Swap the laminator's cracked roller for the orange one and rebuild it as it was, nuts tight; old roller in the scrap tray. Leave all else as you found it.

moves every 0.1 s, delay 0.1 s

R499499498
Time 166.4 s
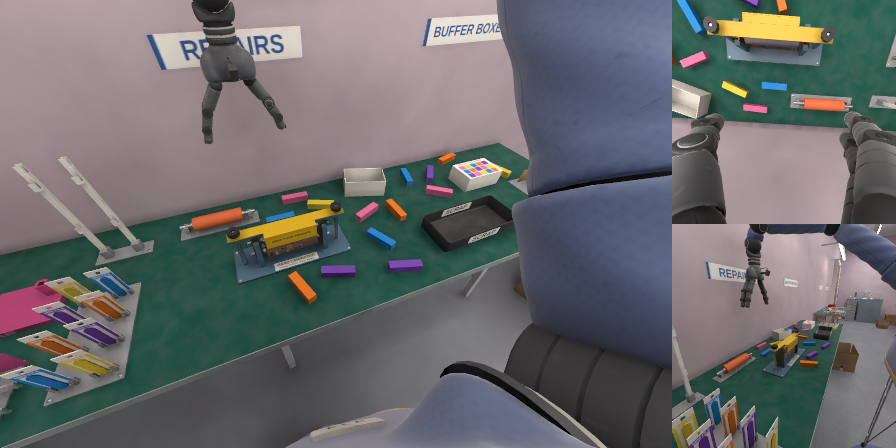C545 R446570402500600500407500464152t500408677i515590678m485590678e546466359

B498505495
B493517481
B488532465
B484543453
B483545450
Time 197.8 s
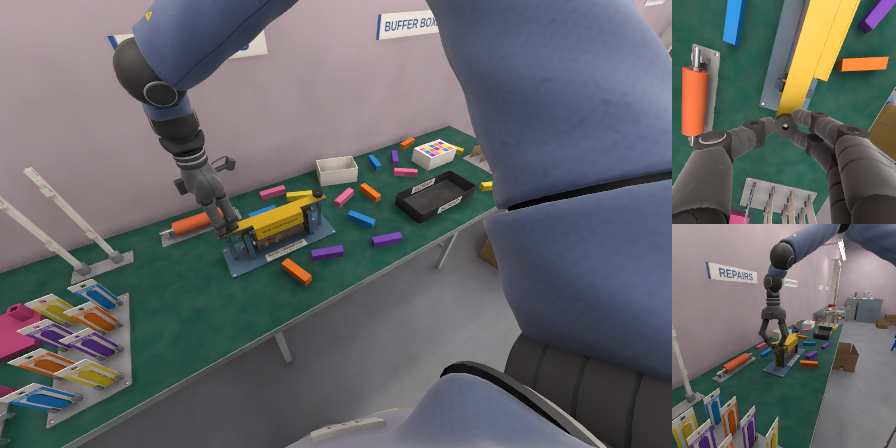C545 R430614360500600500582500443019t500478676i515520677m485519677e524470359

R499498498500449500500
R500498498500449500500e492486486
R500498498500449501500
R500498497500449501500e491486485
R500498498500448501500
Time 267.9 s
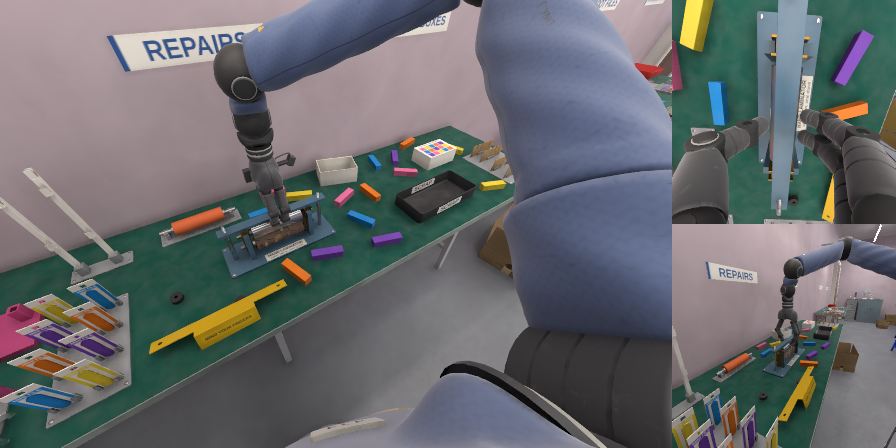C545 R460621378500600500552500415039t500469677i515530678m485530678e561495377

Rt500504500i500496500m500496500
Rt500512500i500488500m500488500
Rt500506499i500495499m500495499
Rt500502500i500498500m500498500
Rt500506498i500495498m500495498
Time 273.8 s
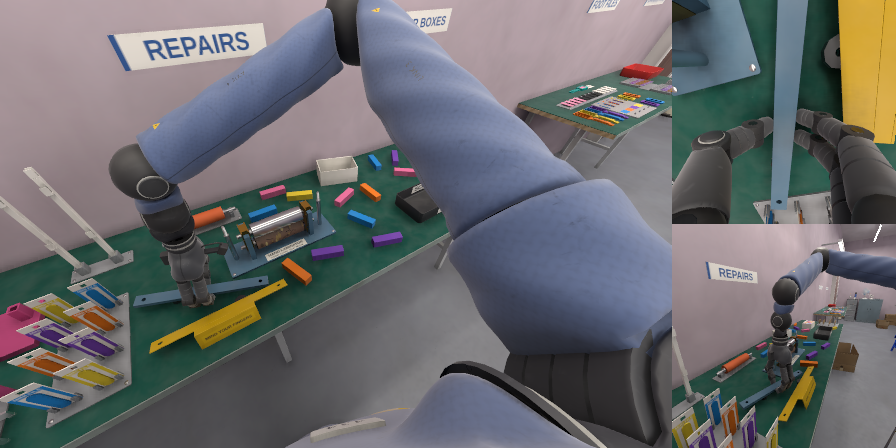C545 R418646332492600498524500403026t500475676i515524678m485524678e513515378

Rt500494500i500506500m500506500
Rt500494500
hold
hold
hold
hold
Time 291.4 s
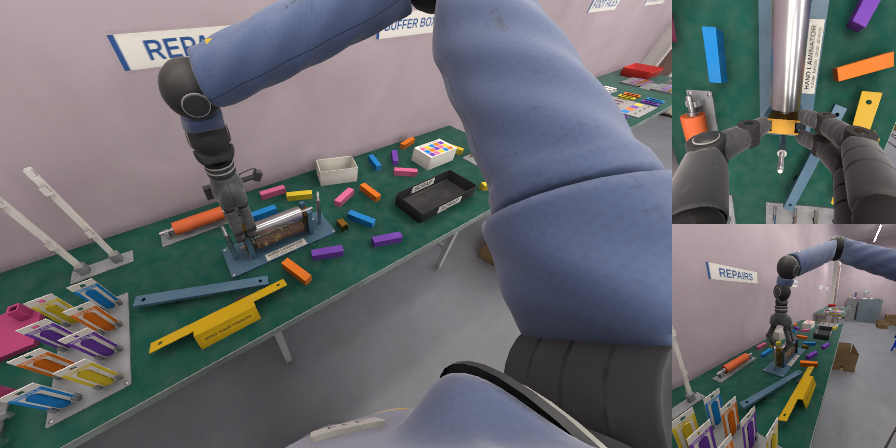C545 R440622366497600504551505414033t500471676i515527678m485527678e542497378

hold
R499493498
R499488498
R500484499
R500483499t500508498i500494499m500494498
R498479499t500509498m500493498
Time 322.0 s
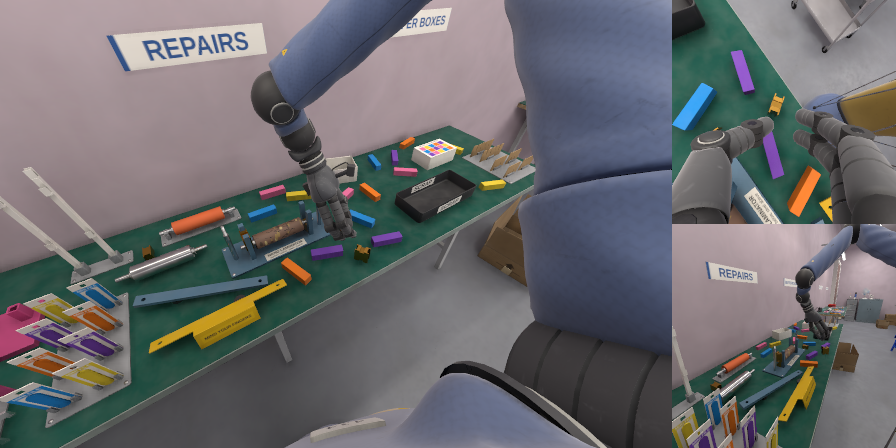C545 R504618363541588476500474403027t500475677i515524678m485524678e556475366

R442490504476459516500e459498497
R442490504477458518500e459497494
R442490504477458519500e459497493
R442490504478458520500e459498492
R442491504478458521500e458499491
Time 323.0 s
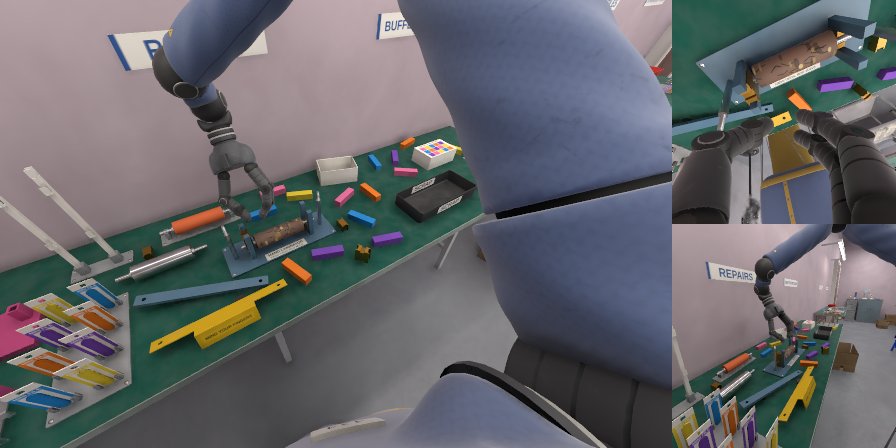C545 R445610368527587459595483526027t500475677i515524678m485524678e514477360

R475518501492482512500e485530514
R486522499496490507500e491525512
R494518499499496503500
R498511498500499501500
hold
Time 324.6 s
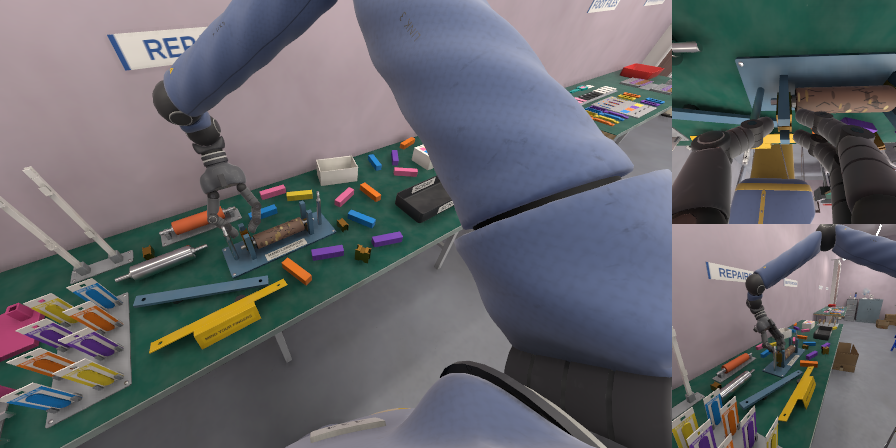C545 R438628368525586456590496544027t500475677i515524678m485524678e510494369

R499508499
hold
hold
Rt500505500i500495500m500496500
Rm500495500
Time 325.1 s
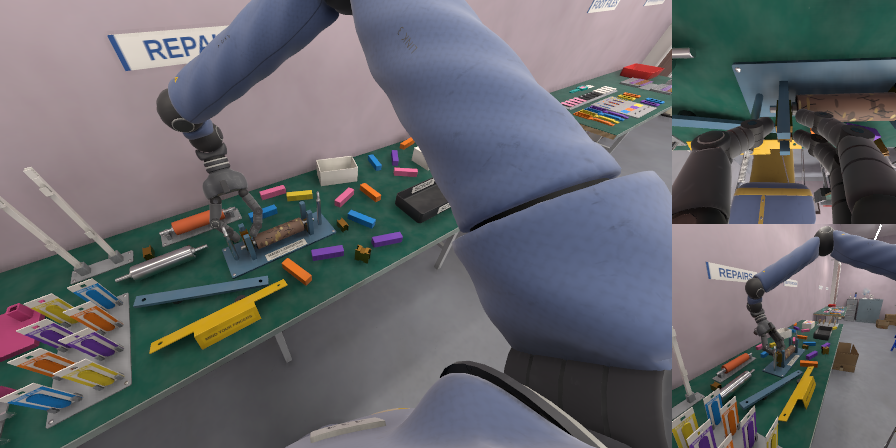C545 R438630368525586456590497544025t500476677i515524678m485523678e510497370

Rt500505500i500494500
Rt500501500i500494500m500500499
Rt500506497i500496498m500495498
Rt500513495i500492497m500490497
Rt500518492i500488494m500486495
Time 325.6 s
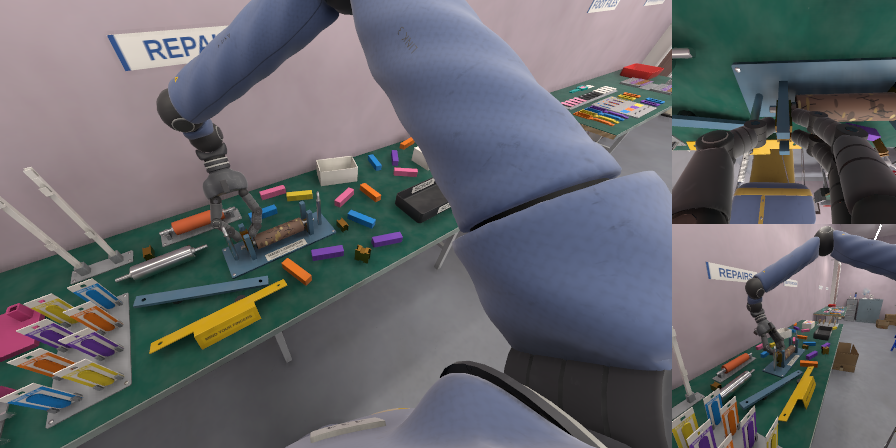C545 R438630368525586456590497544017t500480676i515518678m485520678e510497370

Rt500517493i500488495
Ri500488495
Rm500487496
hold
R500497499
R500488499
R499479499
R499472499
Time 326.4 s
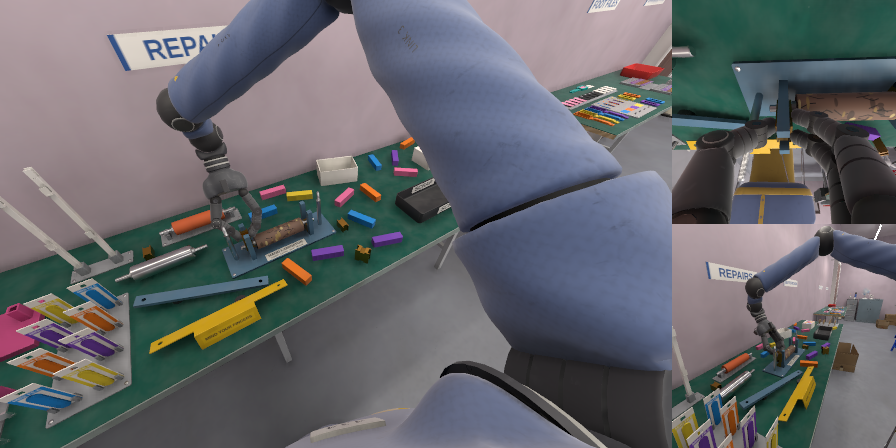C545 R438628368525586456590497544016t500481676i515518678m485520678e511494369

R499469499
R499467500
R499467499
R496465497
R491464494
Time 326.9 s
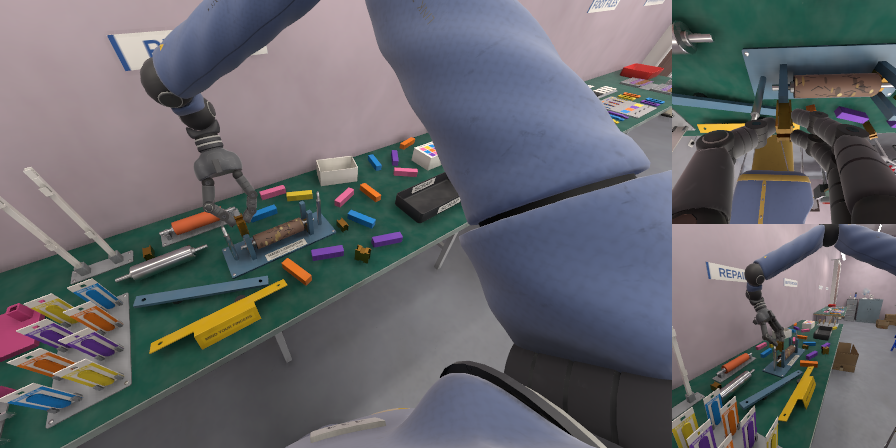C545 R438612368525587456590497544016t500481676i515518677m485520678e512484363

R480468488
R470474481
R458483474
R452492470
R453503470
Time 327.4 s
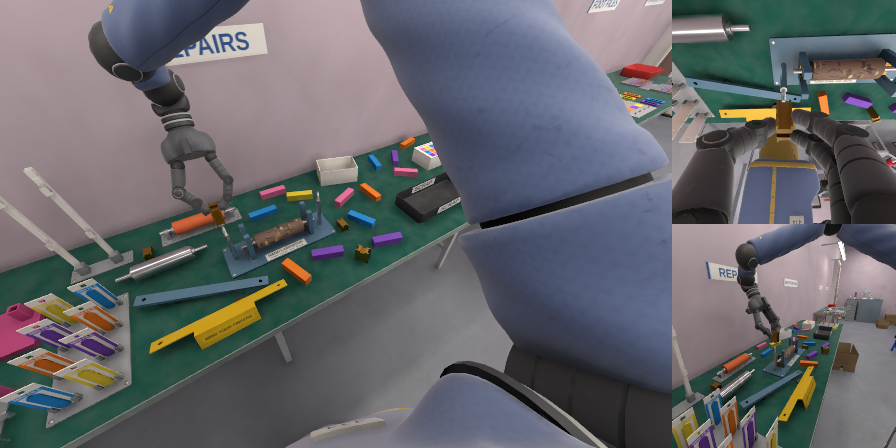C545 R423599360525587457590496544016t500481676i515518677m485520678e499480355

R461514475
R472529482
R482541488
R492550494
R498554496
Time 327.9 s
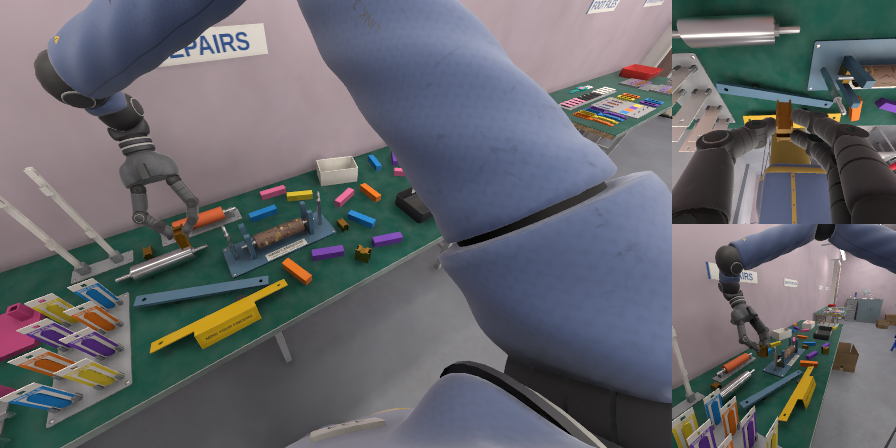C545 R407613350526586456590496544016t500481676i515518677m485520678e487494357

R500553498
R500547498
R500534499
R501522499
R500509499
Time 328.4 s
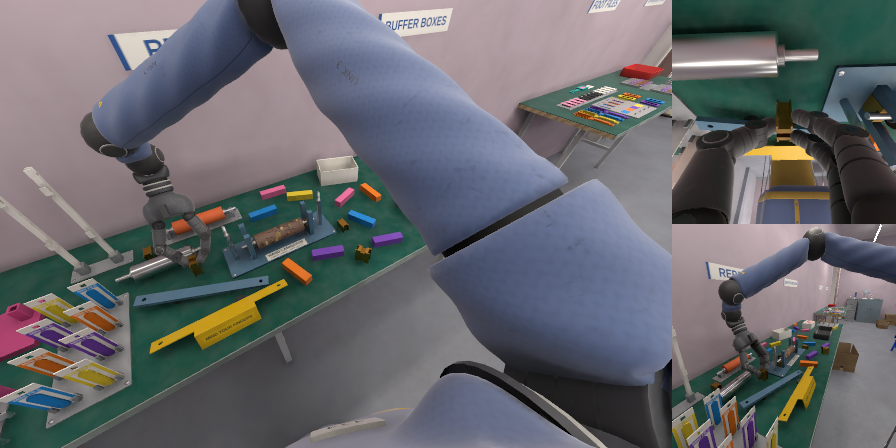C545 R407637349525586456590496544016t500481676i515518677m485520678e485508362

R500502499
hold
hold
hold
R500500499500499500500
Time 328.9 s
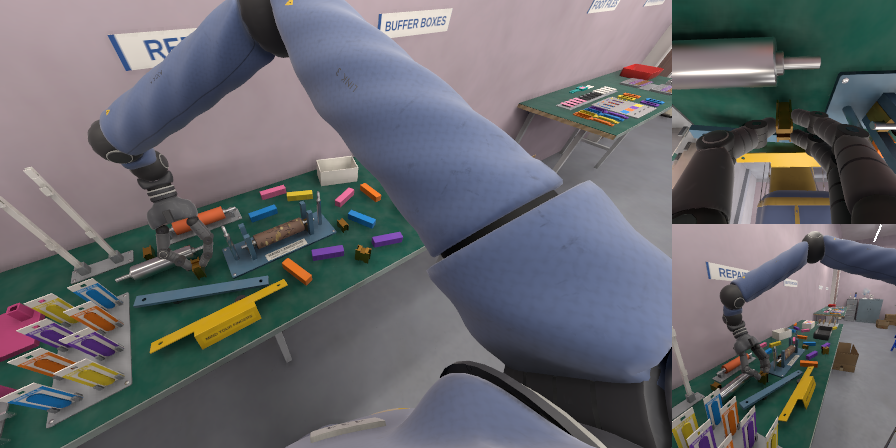C545 R407639350525586456590496544016t500481676i515518677m485520678e485509363

R499502499499497499500
R499503499499497498500
R499503499499498498500
R500502499
R500502499
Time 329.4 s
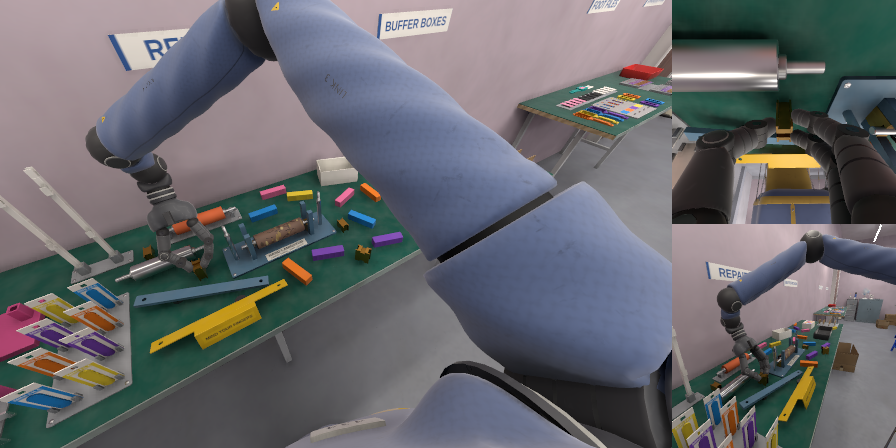C545 R407641350528585456588495548016t500481676i515518677m485520678e481510360

R500498499
hold
Rm500486495
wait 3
R500499499t500512495i500491497m500489496
Rt500504499i500497499m500496499
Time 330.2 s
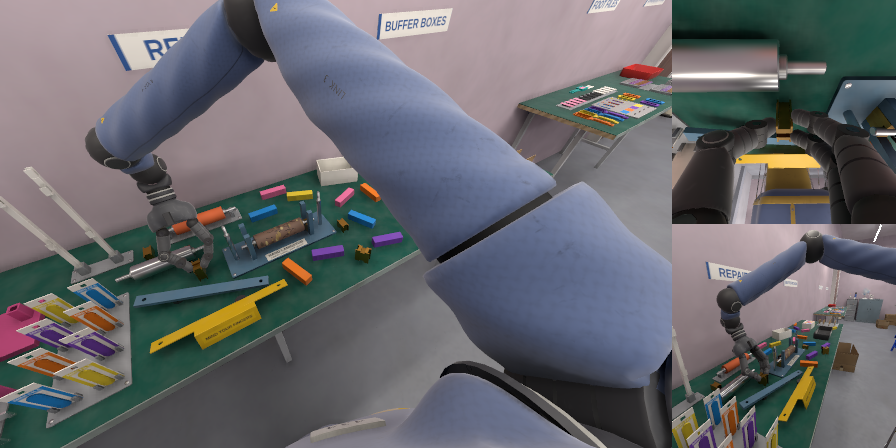C545 R407641350528585456588495548019t500479676i515519678m485521678e480510360

Rt500499500i500501500m500501500
Rt500498500i500502500m500502500
Rt500497500i500503500m500503500
hold
hold
Rt500498500i500502500
Ri500502500
hold
Rt500499500
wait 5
R501499499
hold
hold
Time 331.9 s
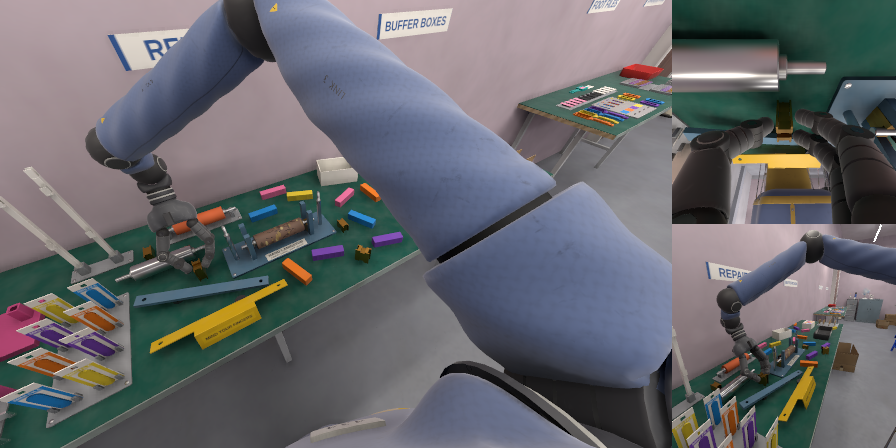C545 R407641350528585456588495548026t500475676i515524678m485524678e481510360

hold
R500488499
R500476499
R500466499
R500460499
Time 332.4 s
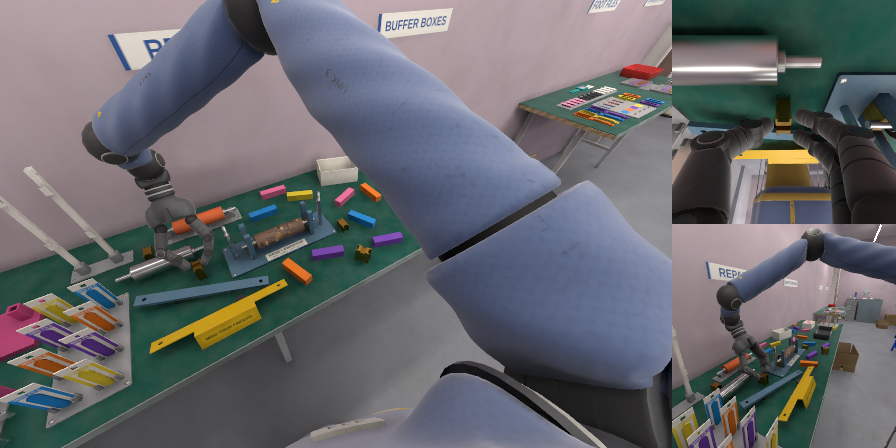C545 R407635350528585456588495547026t500475676i515524678m485524678e482504359

R502451501501501499500
R506445503503504498500
R515449507507511497500
R525459512511518496500t500496500i500505500m500505500
R535476517514524495500t500487500i500513500m500513500
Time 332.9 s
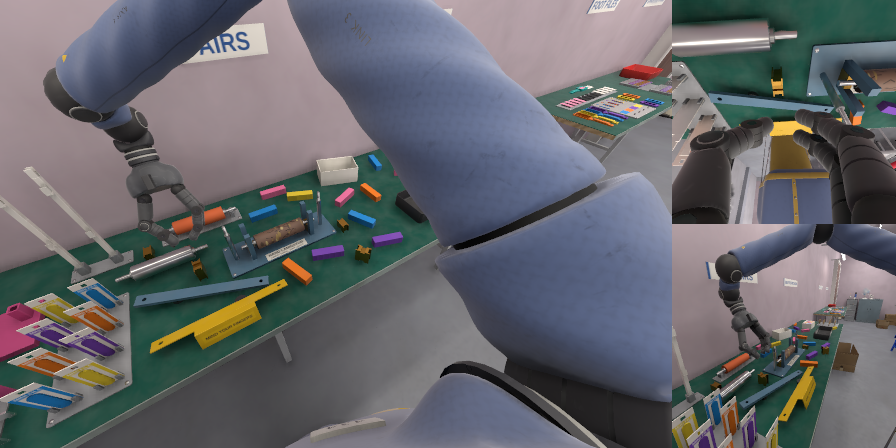C545 R412610352526588460592490537027t500475676i515524678m485524678e495487358

R539488520516529495500i500513500
R543498521517532495500m500509500
R545503522517534496500
R547507522517537498500
R547508522517538500500
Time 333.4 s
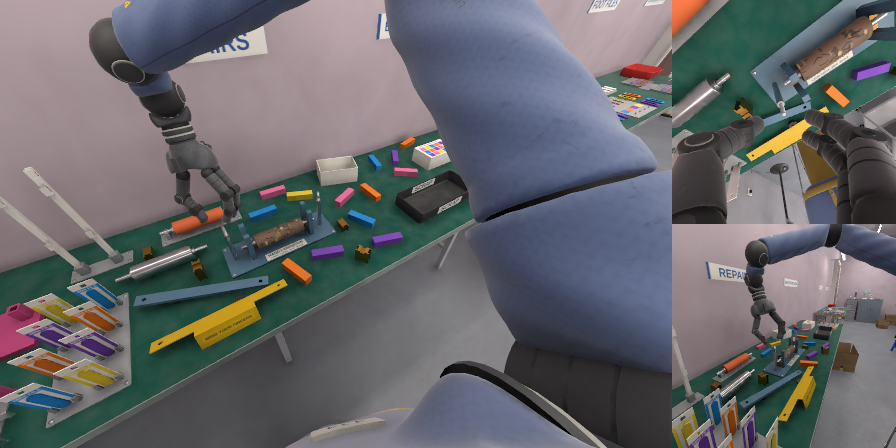C545 R433607364515596476595480478052t500462676i515537678m485537678e529488371

R547510523516539501500e565510515
R546516522514538502500e561513512
R541524519512535503500
R530532514509525503500
R518535508505516502500
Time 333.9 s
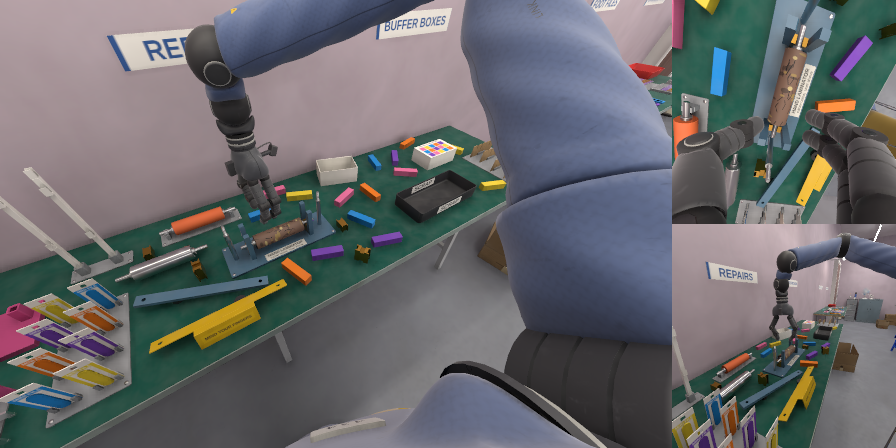C545 R456617376501600497560496420053t500462676i515537678m485537678e558497378

R508530503503508501500
R503522500
R500510499e499507503
R500502498500500500500e499500500
hold
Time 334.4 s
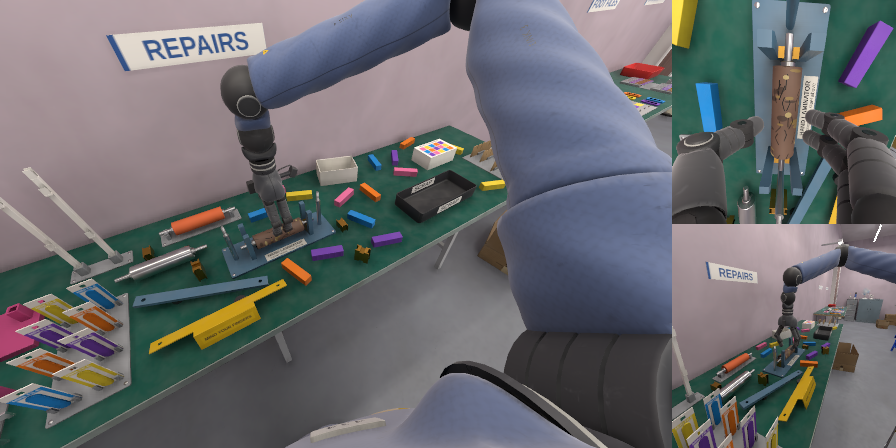C545 R459629378500600500552500414053t500462676i515537678m485537678e560502380

hold
hold
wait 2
R500506500
R500514500
R500518499500500499500
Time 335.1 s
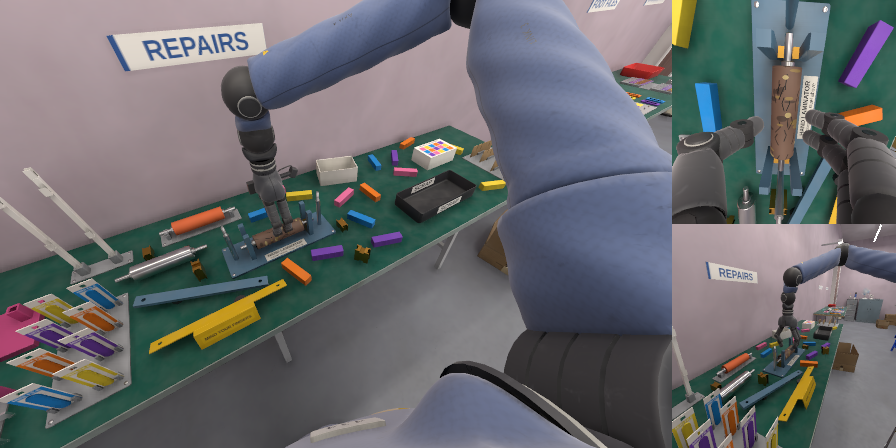C545 R460631379500600500552500414053t500462676i515537678m485537678e560504381

R499517499
R499517499
R500515499
R500508499
hold
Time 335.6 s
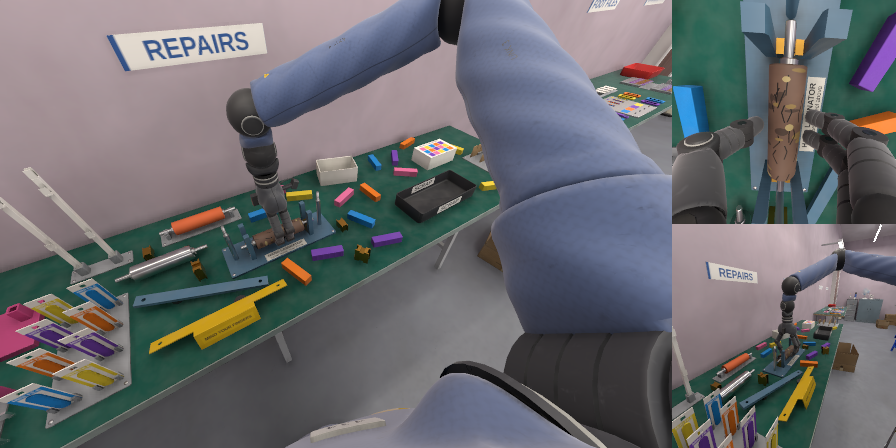C545 R460640378501600500552499414053t500462676i515537678m485537678e558509383

hold
Rt500504500i500496500m500495500
Rt500511500i500488500m500489500
Rt500507499i500495499m500495499
Rt500502500i500498500m500497500
Rt500507498i500495499m500493498
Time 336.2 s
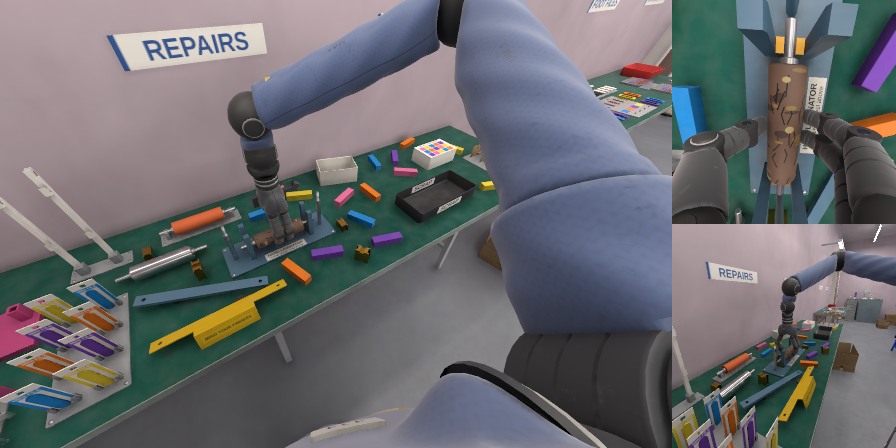C545 R460640378501600500552500414042t500468676i515532678m485532678e558509383

Rt500518495i500485497m500484496
Rt500528489i500478493m500477492
Rt500528489i500478493m500477492
Rt500528489i500478493m500476492
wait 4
R499497499
hold
hold
R499487499
R499477499
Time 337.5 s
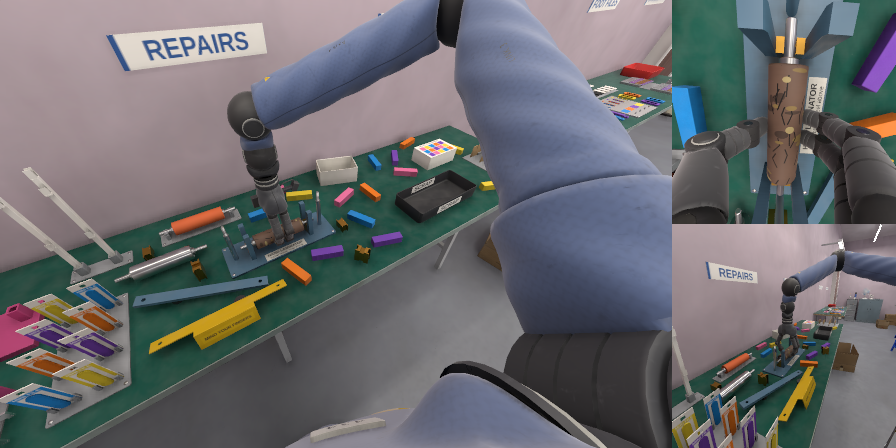C545 R460640378501600500552499414037t500470676i515530678m485530678e558509383

R499469499e506482494
R500466499e506481493
R499465499e506482493
R499466499e506484493
R501464499e507482492
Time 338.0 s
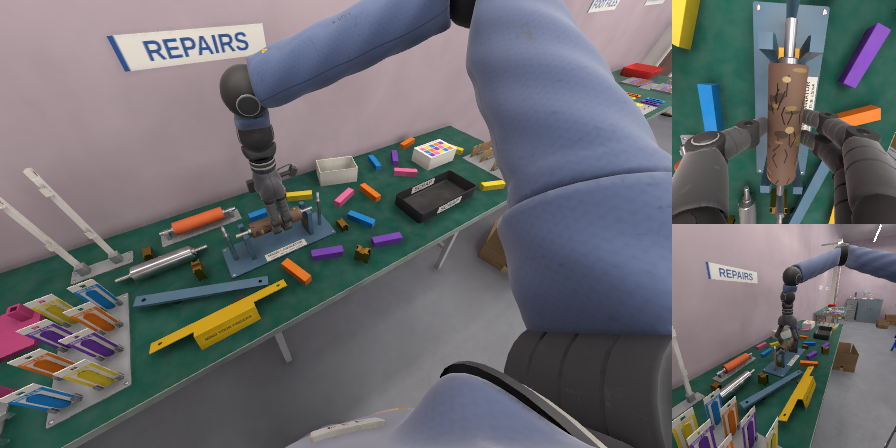C545 R459625378500600500552500414037t500470676i515530678m485530678e561499379

R503460501e510480490
R510456503e517479489
R520456507e526480488
R534464512e537485488
R545477516e546493489
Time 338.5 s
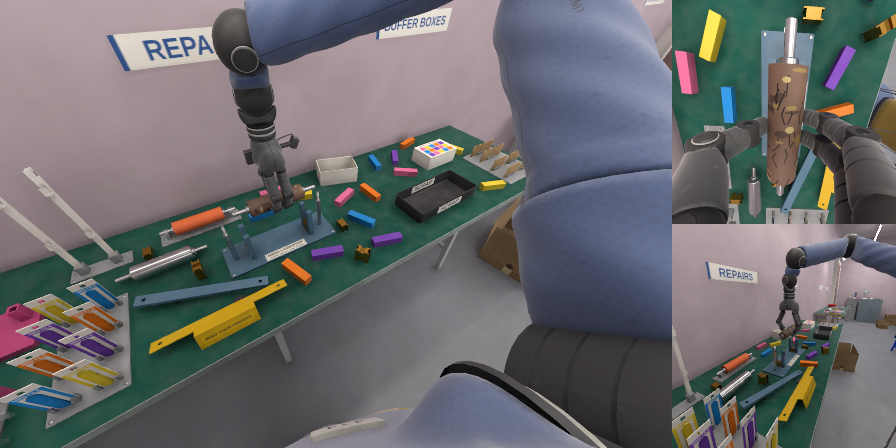C545 R466605381500600500552500414037t500470676i515530678m485530678e573488373

R557491521e554503491
R564500525500499500500e559510491
R568506525e560514489
R569507525e560515486
R569506525501500499500e556515484
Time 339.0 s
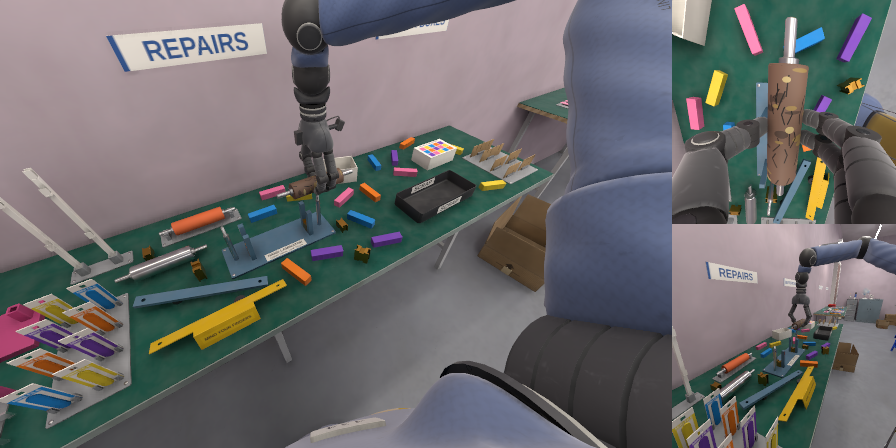C545 R498604393499600499552500415037t500470676i515530678m485530678e604493366

R569506525e553519484
R569506525e551519482
R569507526e548519481
R569506526e544519480
R569506526e541520480
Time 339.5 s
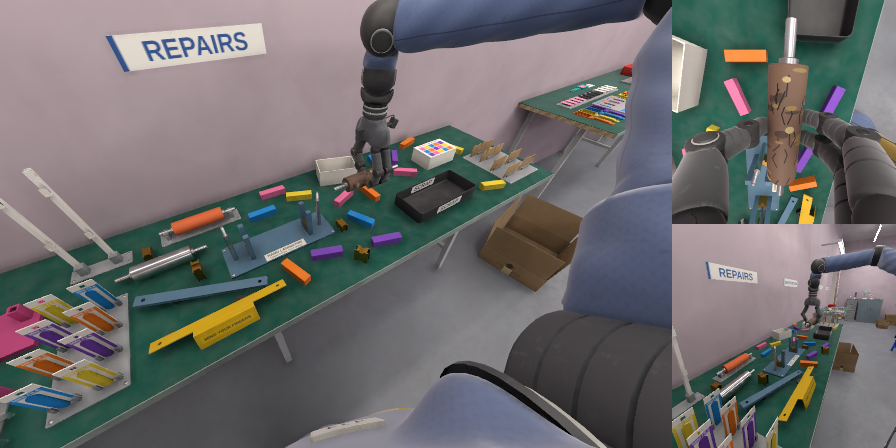C545 R534609407499600500553500415037t500470676i515530678m485530678e630502356

R570506526e538521480
R570506526e534520481
R570506526501499499500e530519482
R568506526e526517483
R562507523
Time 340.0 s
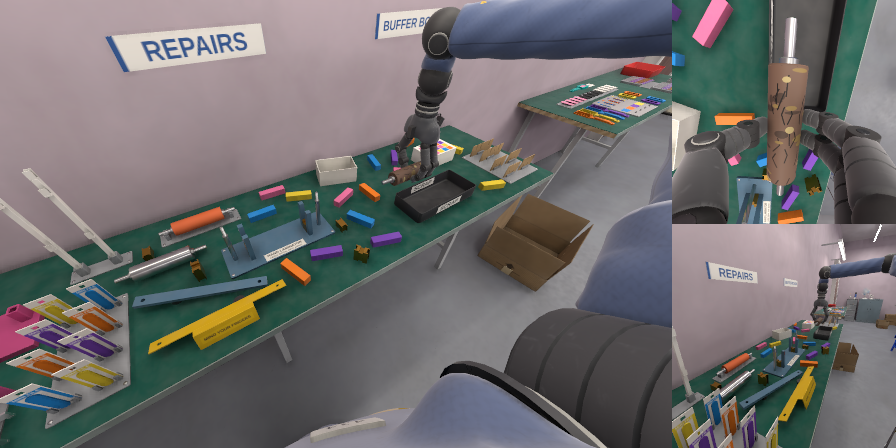C545 R570614421499600499553500415037t500470676i515530678m485530678e649512345

R555508520501500498500
R542516516
R528523511
R514523505e501508502
R505518501
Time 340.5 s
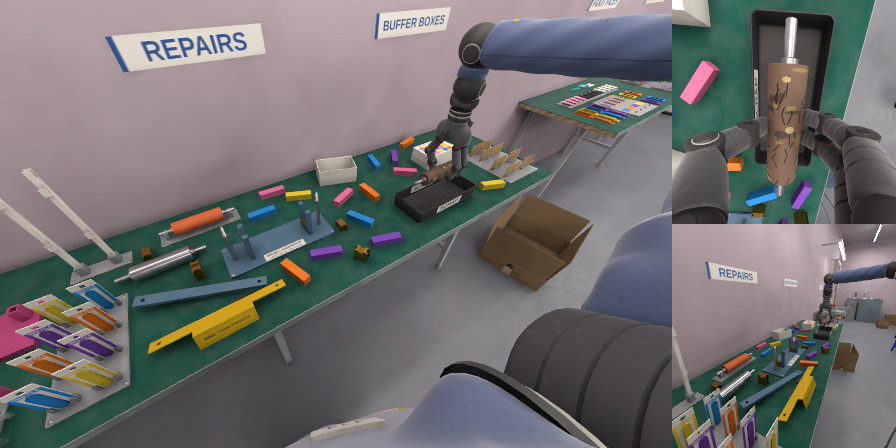C545 R593623430499600499554500416037t500470676i515530678m485530678e654520342

R500508500
R499501499
hold
hold
hold
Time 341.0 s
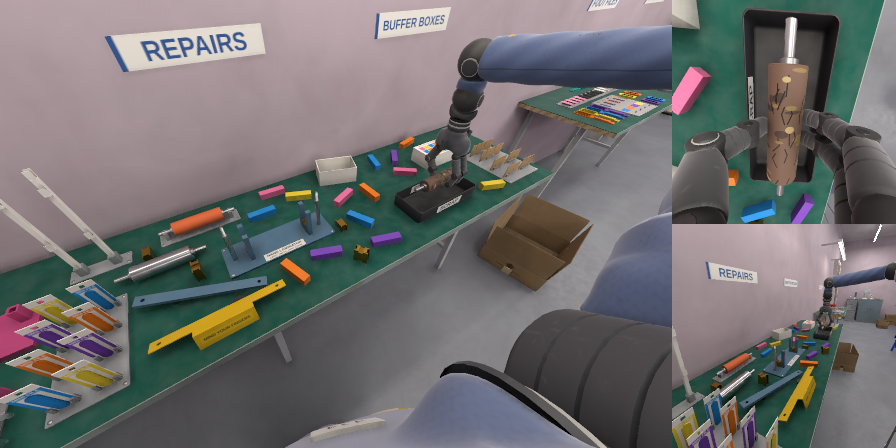C545 R594628430500600500553500416037t500470676i515530678m485530678e654520342

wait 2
R498507499
R498517498
R498523498
R499523498
R499520498
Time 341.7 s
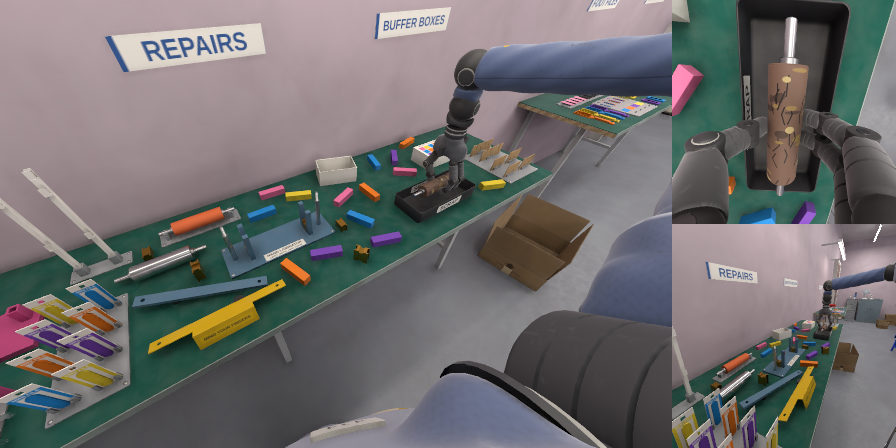C545 R593636430500600500553500416037t500470676i515530678m485530678e654524344

R499516498e502517503
R499508498
hold
hold
hold
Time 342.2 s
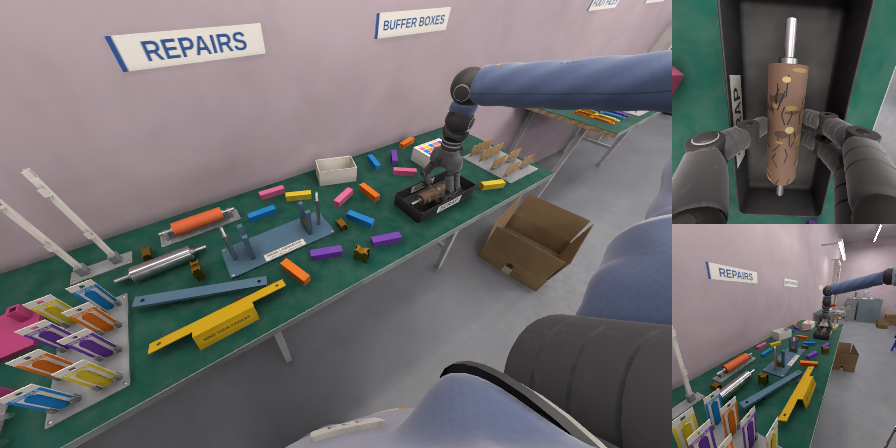C545 R593643430500600500553500416037t500470676i515530678m485530678e654528345

hold
hold
R500498499
R500500499
R499501499
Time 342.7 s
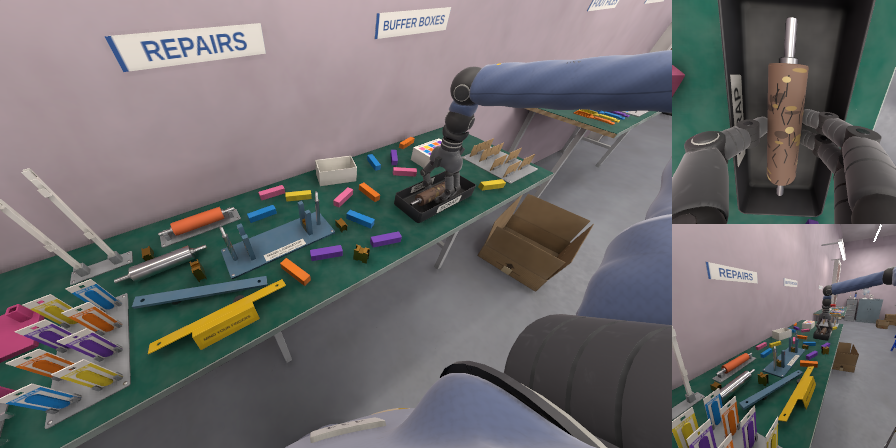C545 R593643430500600500554500416037t500470676i515530678m485530678e654528345

R499501499
R499500499
R500500498
R500497499
hold
R499497499
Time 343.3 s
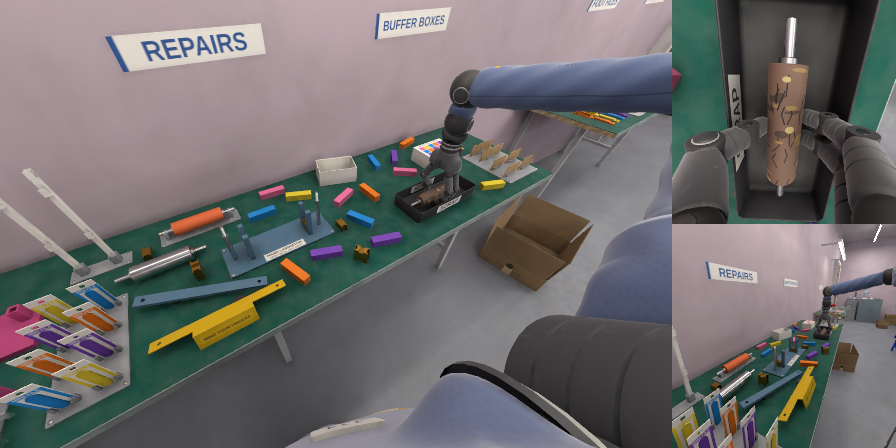C545 R593644430500600500554500416037t500470676i515530678m485530678e654529345

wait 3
R500498498t500521493i500482495m500482495
Rt500507498i500494499m500494499
Rt500499500i500501500m500501500
Rt500498500i500502500m500502500
Rt500498500i500503500m500503500
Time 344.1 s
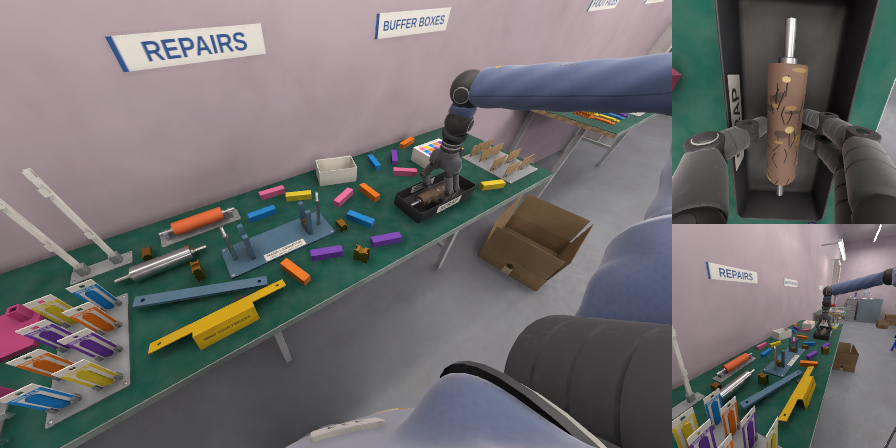C545 R593644430500600500554500416042t500468676i515532678m485532678e654529345

hold
Rt500498500i500502500m500502500
Ri500503500m500502500
Rm500503500
hold
Rt500497500
R499498499i500504500m500504500
hold
Rt500496500i500504500
Ri500504500m500504500
R500497499t500495500
R500488499i500505500
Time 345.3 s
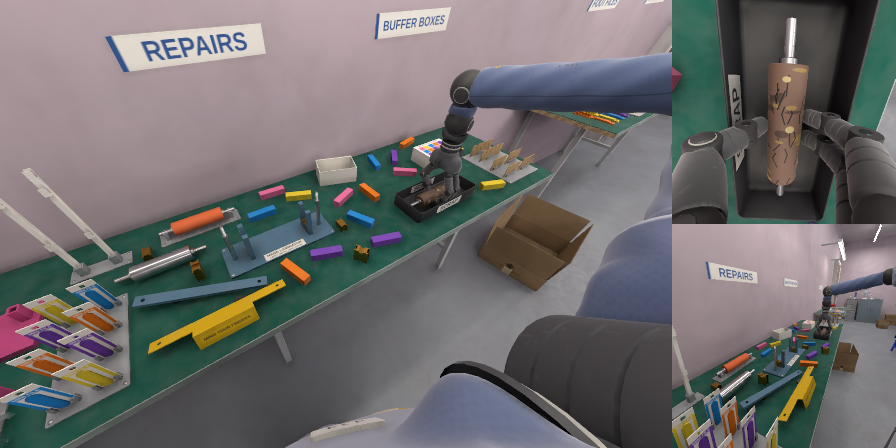C545 R593644430500600500554500416042t500468675i515533677m485533678e655529345

R499477499m500504500
R499468499i500501500m500501500
R499463499t500501501i500498501m500499501
R497460498t500501501e498487498
R492457498m500498500e495483500
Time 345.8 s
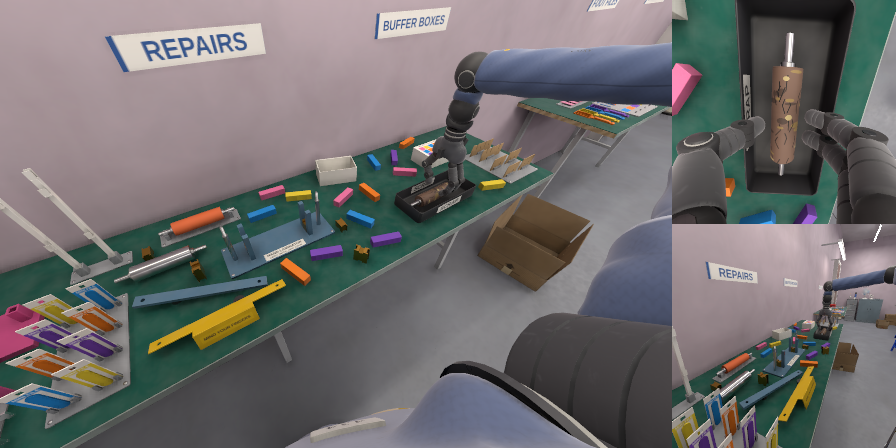C545 R593631430500600500554500416049t500464676i515536678m485536678e655524343

R481459496i500499500
R469464495t500497500i500502500m500502500
R454474492e478481515
R442484489e472479519
R433491487m500501500e468483523
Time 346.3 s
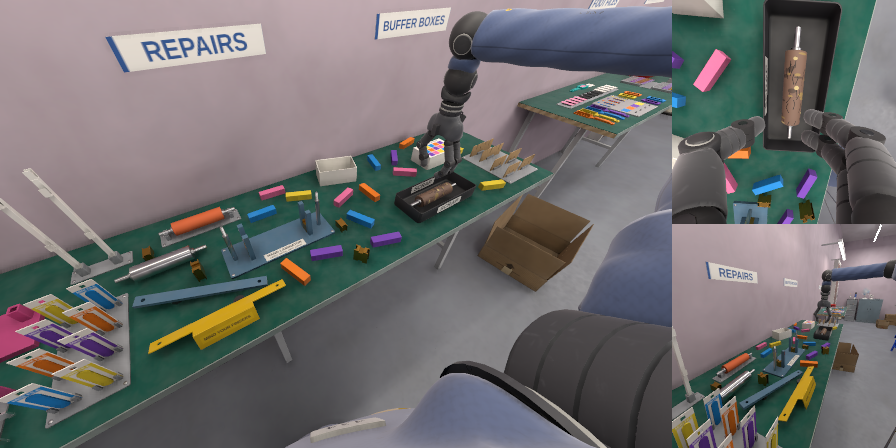C545 R581614428500600501553500415051t500462676i515536678m485536678e650516346

R429493487e465486525
R429495487e462486525
R428494486e459487525
R427494486499501502500e457489525
R427494487e455490524
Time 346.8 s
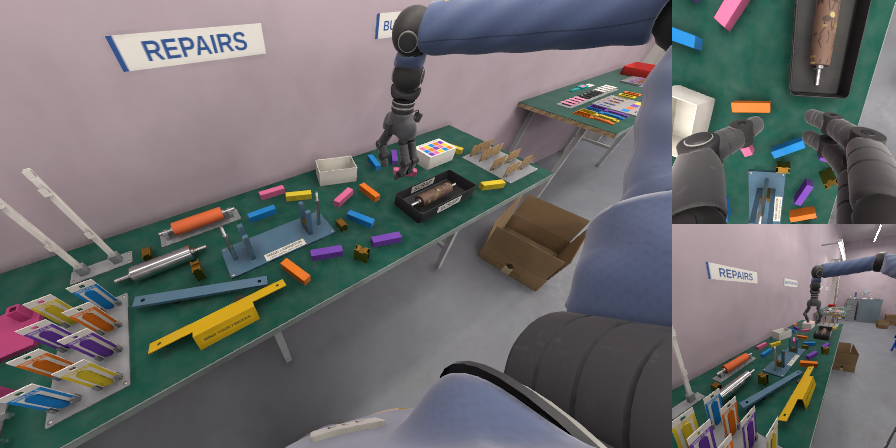C545 R541611421501600500553500415053t500462676i515537678m485537678e625505361

R428495487e452490523
R428494487e449492522
R427494486e447494521
R427494486e445494519
R429494487e444496517
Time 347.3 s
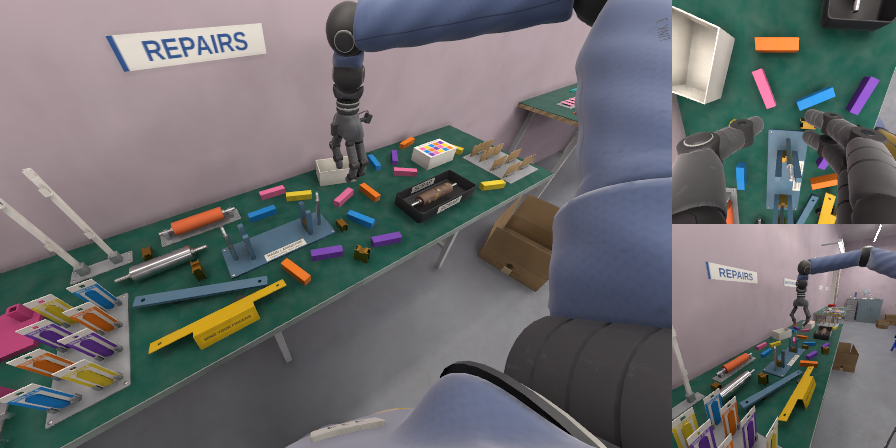C545 R504609414501600500553499415053t500461676i515537678m485537678e597499372

R429494487e442496514
R428494487e440497512
R428494486e438498510
R429494487e438500507
R428495487e437501504
